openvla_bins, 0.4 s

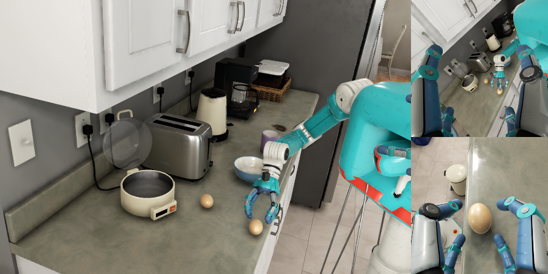R 164 243 1107, -31 90 -29, -51 10 86, 69, tips 0 -41 123, 42 0 123, 0 42 123, -42 0 123. L 382 0 662, -42 -24 88, 89 -32 34, 126, tips 0 73 123, 73 0 123, 0 -73 123, -73 0 123. Camera 726, 8 -90 -42

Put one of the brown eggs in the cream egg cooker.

121 148 124 128 127 128 111 128 133 128 124 128 128 128 124 128 132 128 128 128 128 128 128 128 128 255 128 128 128 128 128 128 128 128 128 128 128 128
